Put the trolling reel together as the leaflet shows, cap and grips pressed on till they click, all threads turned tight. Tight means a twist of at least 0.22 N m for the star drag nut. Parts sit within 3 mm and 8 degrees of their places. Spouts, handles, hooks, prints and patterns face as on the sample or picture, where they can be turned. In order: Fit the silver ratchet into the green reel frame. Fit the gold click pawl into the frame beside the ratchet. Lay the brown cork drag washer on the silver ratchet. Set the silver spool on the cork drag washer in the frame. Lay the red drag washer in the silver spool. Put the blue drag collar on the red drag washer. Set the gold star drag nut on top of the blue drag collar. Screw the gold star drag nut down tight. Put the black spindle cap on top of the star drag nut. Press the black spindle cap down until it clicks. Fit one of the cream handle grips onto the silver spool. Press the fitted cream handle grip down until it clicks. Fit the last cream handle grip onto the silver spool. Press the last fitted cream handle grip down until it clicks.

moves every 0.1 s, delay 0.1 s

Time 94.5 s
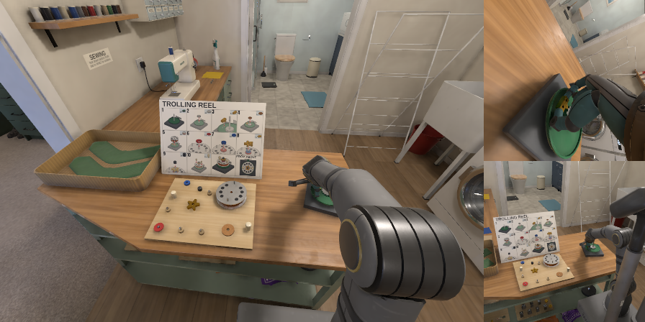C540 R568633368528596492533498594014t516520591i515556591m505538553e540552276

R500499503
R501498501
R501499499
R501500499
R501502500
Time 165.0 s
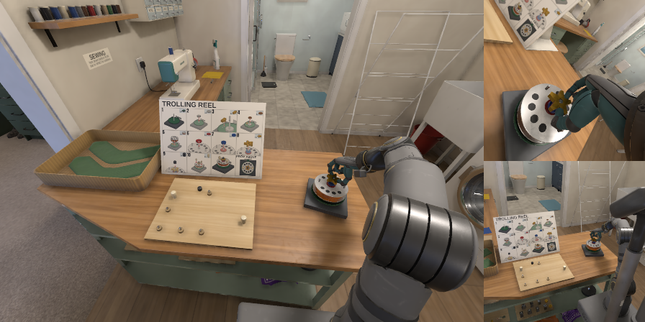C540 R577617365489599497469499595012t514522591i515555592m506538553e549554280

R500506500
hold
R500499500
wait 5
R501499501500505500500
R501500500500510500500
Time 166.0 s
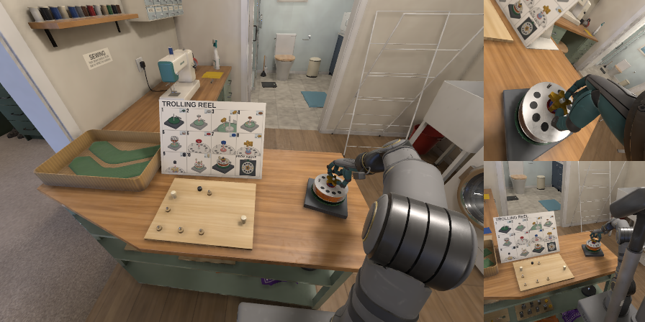C540 R577618365488599497469499595012t514522591i515555592m506538553e550555281

R501500500500517500500
R501500499500522500500
R500500499500526500500
R500500499500529500500
R500500499500530500500
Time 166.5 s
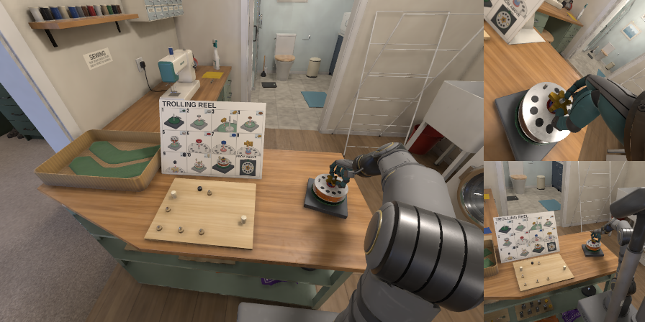C540 R578618365488599500496499600012t514522591i515555592m506538553e547552275

R500500498500530500500
R500500499500529500500
R500500499500529500500
R499500499500529500500
R499500499500529500500
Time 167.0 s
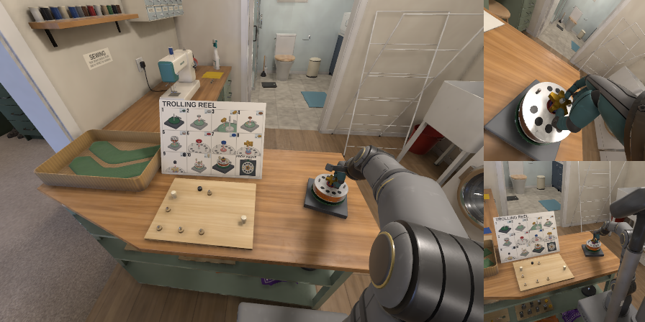C540 R578618364489599505538499592012t514522591i515555592m506538553e544550268

R499500499500528500500t502509497
R499500500500527500500
R500500500500522500500
R500500500500516500500t502507497i501492496
R500500501500509499500t501502499i501497499
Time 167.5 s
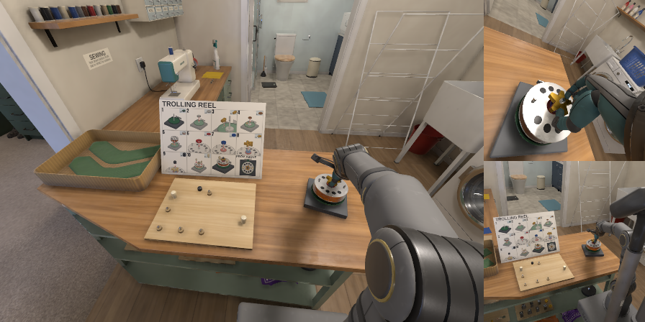C540 R577618364492599510576499565012t513522591i515555592m506538553e542550268

Rt500499500i500501500
Rt500498500i500502500
Rt500497500i500503500
Rt500497500i500503500
Rt500495500i499506500m500500501
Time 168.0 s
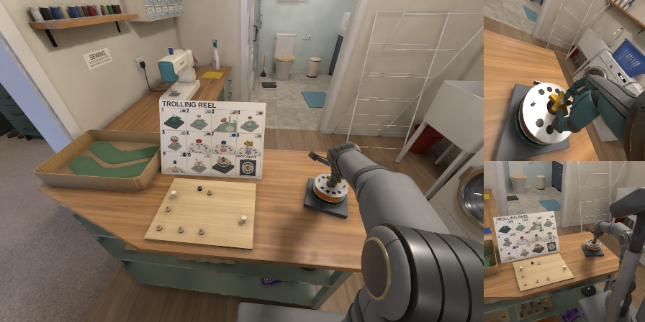C540 R577618364494599511581498558014t513520591i515556592m506538553e542550268

Rt500497500i499504500m500499504
Rt501499499m500500505
Ri500500499m500500505
R501499500t501499499i500502499m500500505
R501496500t500499500
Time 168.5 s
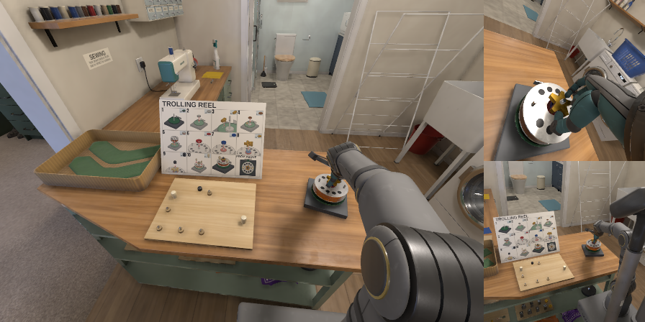C540 R577618364494599511581499558021t513516590i514562592m506537558e542550268

R501492500t500498500i499503500m500499503
R500490500t499494501i499506500
R500490500t499497500i499503500
R500493500t499494502i499507503
R500495500t500490508i500511509
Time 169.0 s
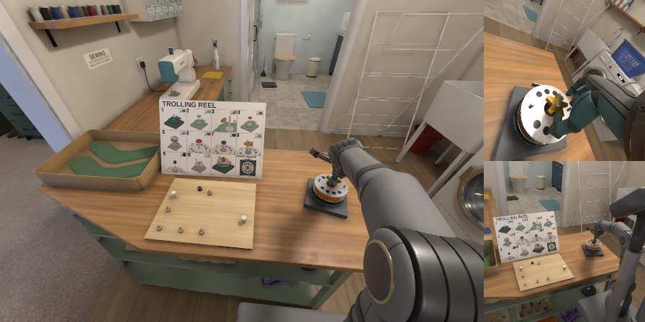C540 R577615364494599511581499558027t513512591i513567591m506536562e542550267

Rt500488512i500513513
Rt502490511
Rt501495506
R501500501
Rt499499501
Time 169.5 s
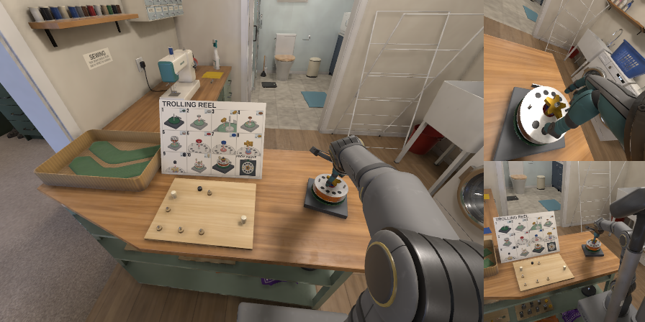C540 R577614364494599511581499558048t514498604i513582605m506536562e542550267

R501500500499500501500
R499500499496500502500
R497501497492500502500
R495502496488500502500
R494501495487499503500
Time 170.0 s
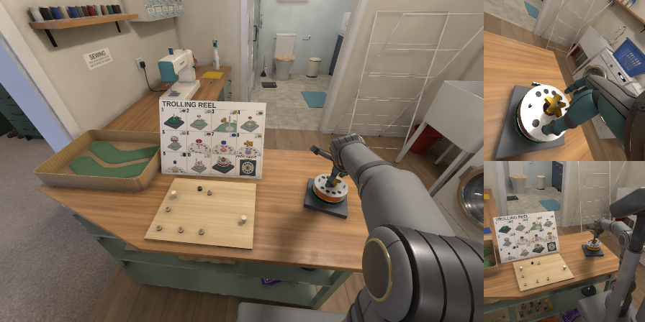C540 R577614363492600506581503558049t513497605i513581605m506536562e542550268

R492501495490499502500
R491501495
R493501494
R497501493499499500500
R500500490499497500500
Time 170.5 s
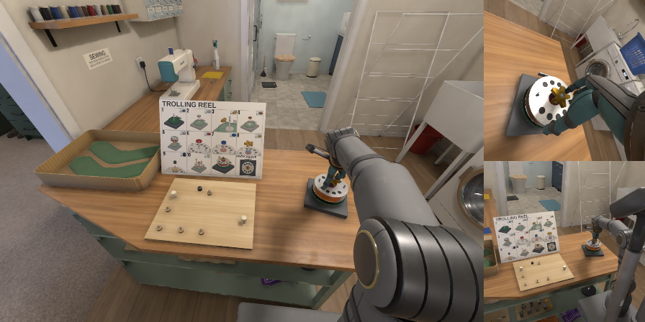C540 R573615360490599493581512558049t513497605i513581605m506536562e541551270

R499500487500496500500
R495500485500496500500
R491500487500496501500i499498501
R487500491500496501500i499497501
R485500496500495500500i500495502
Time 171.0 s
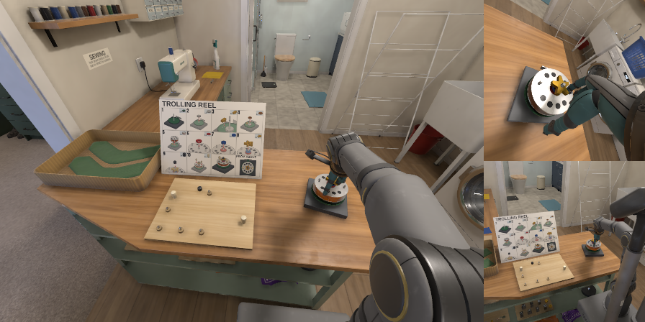C540 R571615355490599492577512562051t513497605i513585604m506536562e542550264

R484500502500495500500
R485500507499495500500i502494502
R489500512499495500500
R494501516500494500500i502497500
R501500517500494500500i502500500
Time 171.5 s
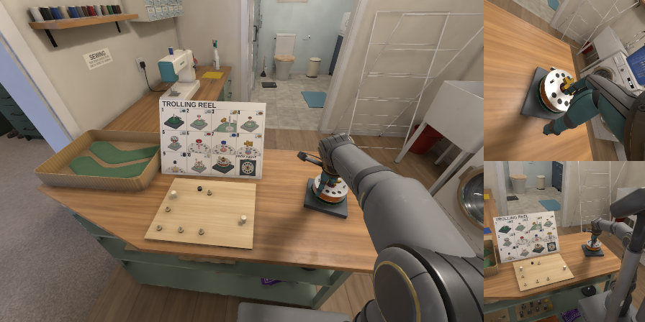C540 R565615353491599491572513568047t513497605i511579606m506536562e543549261

R506500516500495500500i502503499
R512500513500495500500i502505499
R516500509501495501500i501506499
R519500503501495501500i500508498
R520500498500496500500i499508498
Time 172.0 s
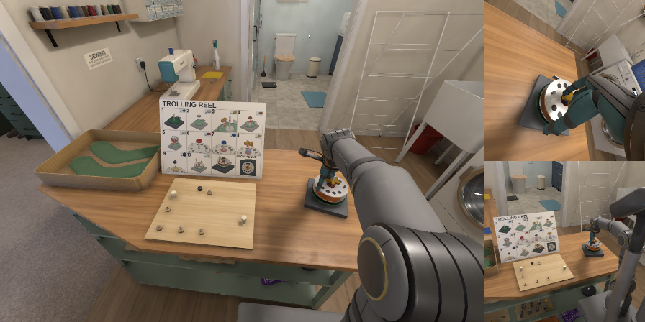C540 R567615362492599490566513574047t513497605i514576606m506536562e542550269

R518500492500495500500i499507498
R515500487500495500500i498505499
R509500483500495500500
R504500482500496500500i497500500
R498500483500496500500i497497501
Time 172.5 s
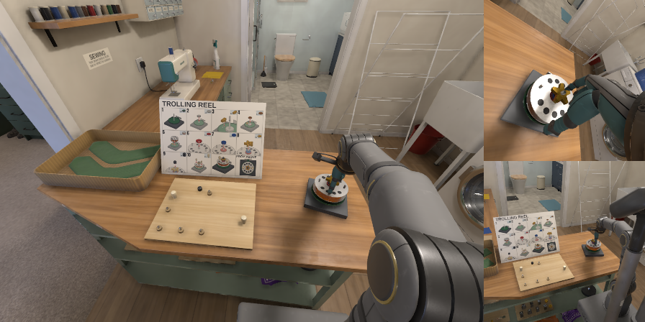C540 R574615358492599490560512579052t513497605i514587604m506536562e543550266

R494500485500496500500i498495501
R489500489499495500500i499494501
R485500494499495500500i500493502
R484500500499495500500i501493502
R485500505500495500500
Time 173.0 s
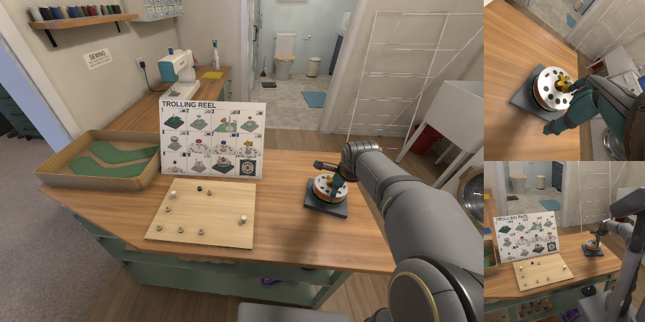C540 R571615351493599489554513583051t513497605i510585604m506536562e544549259

R488500511500495500500i503495501
R492500515500495500500
R498500517500495500500i503500500
R504501517500495500500i502503500
R511501514500495500500i502505499
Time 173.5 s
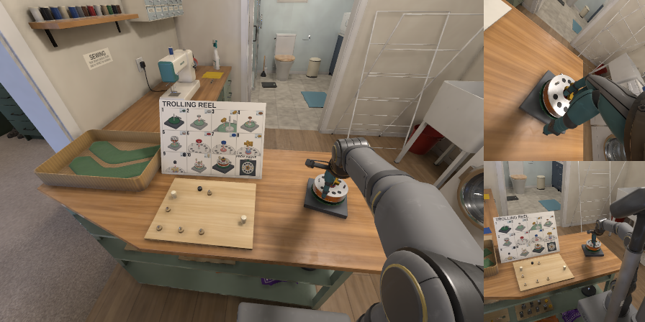C540 R567615353494599489548513587046t513497605i512576606m506536562e544549260

R515501511500495500500i501506499
R518500506500495501500i500508499
R520500501500495501500i499507499
R520500494501495500500i498506499
R517500489501495500500i498504499
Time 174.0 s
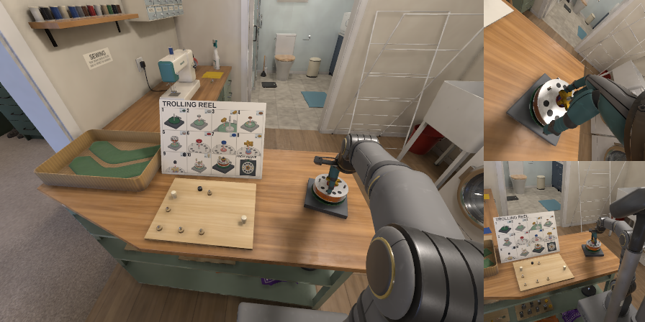C540 R573615360495599488540513591049t513497605i515581606m506536562e543550268

R512500485500496500500i497502499
R508500484500496500500i497499500
R504500488i497497500
Ri498495501
Ri499494501
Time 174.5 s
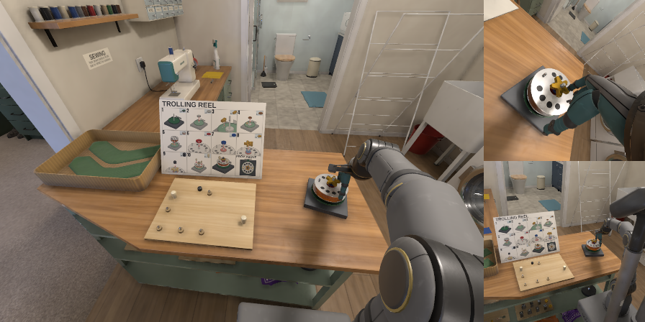C540 R577615355495599489533512593052t513497605i513587604m506536562e544550263

Ri500494501
Ri501494501
Ri501495501
Ri501495501
R499500498500499500500
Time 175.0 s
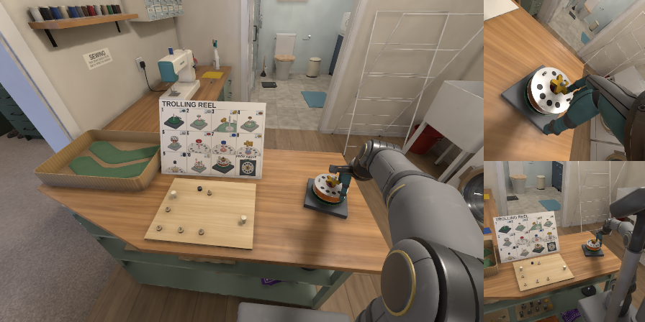C540 R578615354496599489533512594049t513497605i512582605m506536562e544550263

R496500493500498500500i501496501
R492500489500496500500
R488500490500495500500
R486500494499495500500
R485500499499495500500i502497501
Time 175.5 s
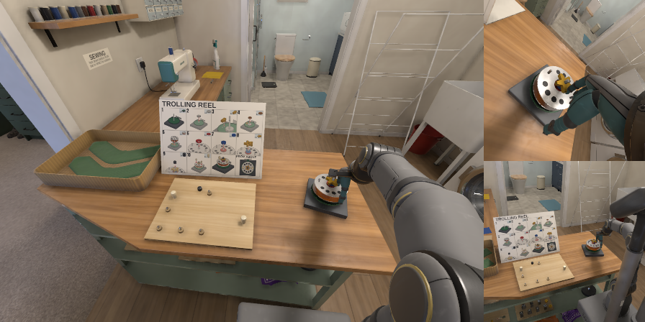C540 R575615351496599489529512595049t513497605i512581605m506536562e544549259

R486500505500495500500i502498501
R488500510500495500500
R492500514500495500500i502502500
R498500517500495500500
R504500517500495500500i501505500
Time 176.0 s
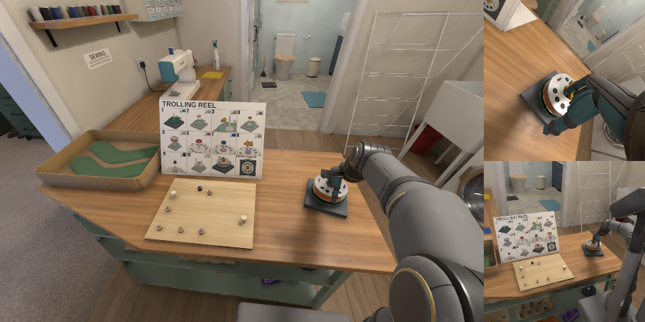C540 R570615350497599488523512597047t513497605i513577606m506536562e545549258

R510500516500495500500i500506499
R514500513500495500500i500507499
R518500508500495500500i499506498
R520500502500495500500i498505498
R519500495500495500500i498504498
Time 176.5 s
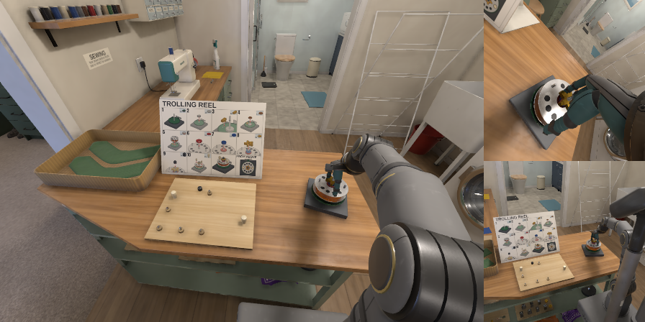C540 R573615359498599487514513598049t513497605i515581606m506536562e544550268

R517500490500496500500i497502499
R513500486500496500500
R508500484500496500500i498497500
R502500483500495500500i498495501
R496500484500495500500i499494501
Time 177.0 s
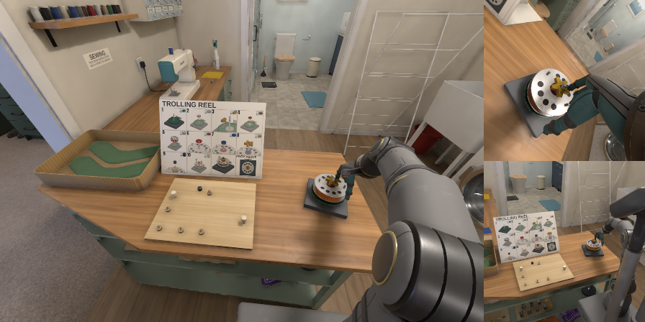C540 R580616355499599487506513599052t513497605i512587604m506536562e545550267

R491500487500495500500i500494502
R487500492500495500500i501493502
R485500498500495501500
R484500503500495501500i502495501
R486501509499495500500
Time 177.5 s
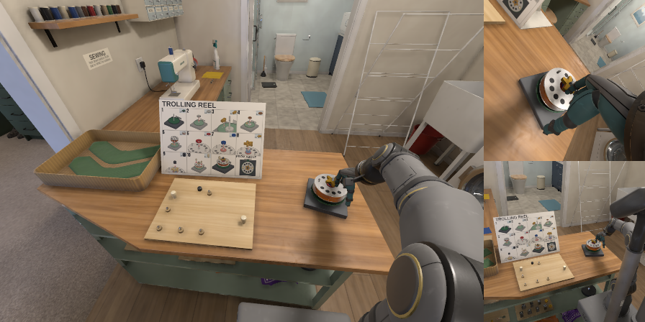C540 R576616350500599488499512599048t513497605i511580605m506536562e545550261

R490501513499495500500i503501500
R496501517500495500500
R501500518500495500500i502505500
R507500517500495500500i501506499
R513500515500495500500i500508499
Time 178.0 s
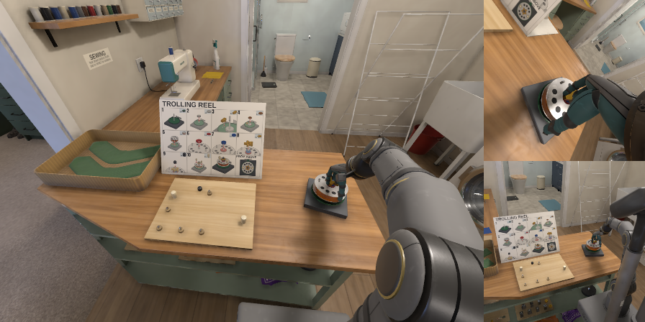C540 R573616352501599487491513599046t513497605i513575606m506536562e545550264

R516500510501495500500
R517500505501496500500i499506499
R516500501500497500500i498503499
R514500499500498500500
R511500498500498500500i497499499
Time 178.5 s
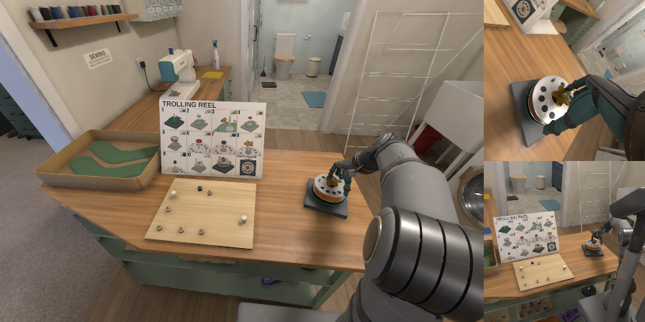C540 R578616359502599488483512598051t513497605i515585605m506536562e546552274

R507500498501498500500i497497500
R501499504503499501500i497496500
R497499510506500501500i497495501
R494499514507501501500i498495501
R493500514507501501500i500498501
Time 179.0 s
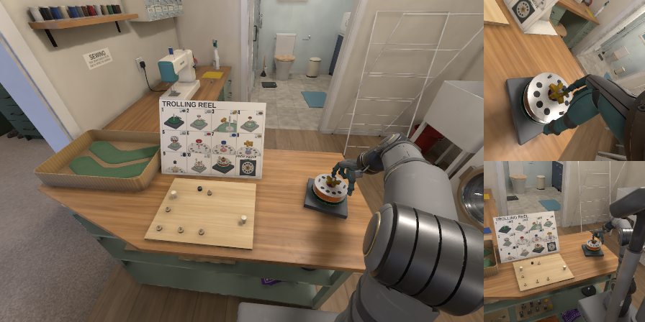C540 R580616361502600491480509598050t513497605i512583604m506536562e546552275

R494499511506500501500i502499501
R497499507504500501500
Ri501500500
hold
hold
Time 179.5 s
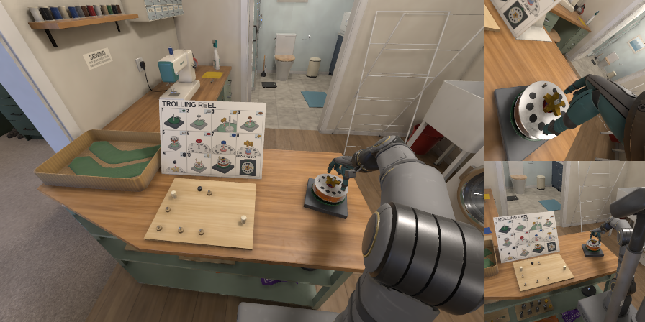C540 R578615365500600499481501598049t513497605i513581606m506536562e546552275

R500500500t500502499i500497497
Rt500506494i500491489
Rt500511487i500489486
Rt500510487i501491489
Rt500510491i501491495
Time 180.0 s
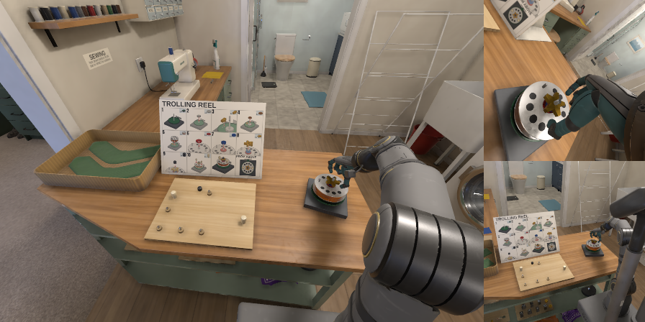C540 R578616365500600499481501598037t513504600i513571596m506536562e546552275

Rt500508496i500497499
Rt500503499i500496500
Ri500499500
Rt500502499i500496499m500500499
Rt500502500i500499500m499500500
Rt500502500i500497500
Rt500499500i500501500
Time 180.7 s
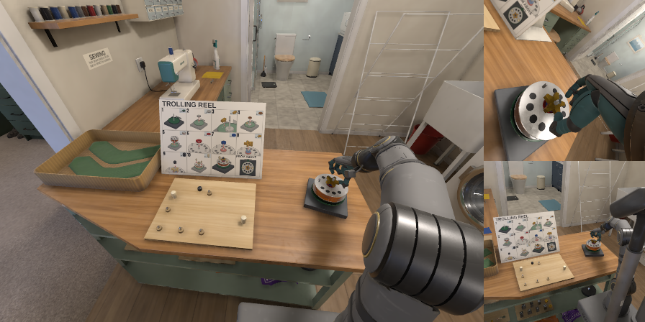C540 R578616365500600499481501598022t513515590i514562591m506536562e546552275

Rt500501500i500501500
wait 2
R500504500
R500509500
R500512501501499500500
R500511501
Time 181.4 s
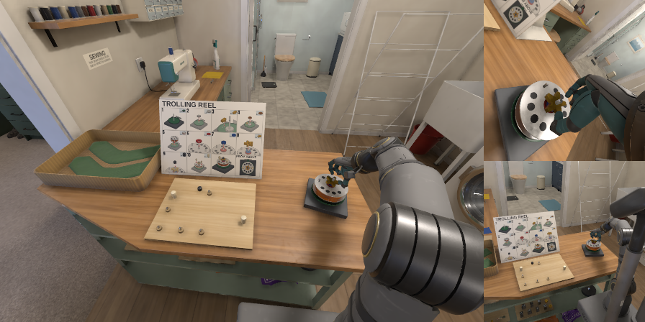C540 R578617365500600499481501598020t513517591i514563591m505536562e546552275

R500507501
R500504500
hold
Rt501503500i500498500
Rt501505500i500495500
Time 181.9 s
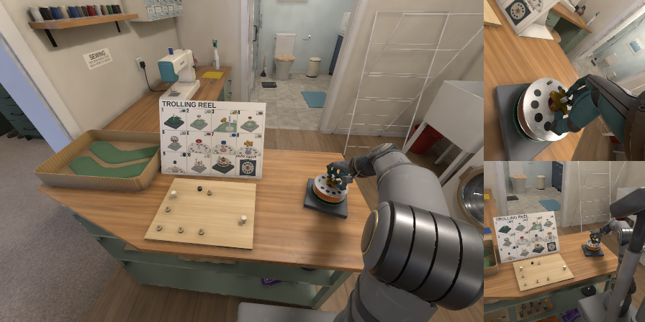C540 R578620365500600500480500598020t513517591i514563591m505536562e546553276

hold
Ri501495500
Rt500501500i500495500
Rt500497500
Rt500498500i500499500
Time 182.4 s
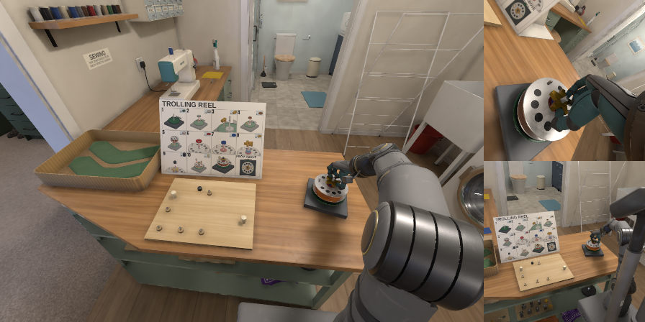C540 R578620365500600500480500598013t514521591i514557591m505536562e546553276

Rt500503499i500497499m500500499
Rt500506498i501495498m501500497
hold
R500499500500501500500t500506498i501493497m500500497
R501499500500508500500m500500497
R501499499500515500500t501506499
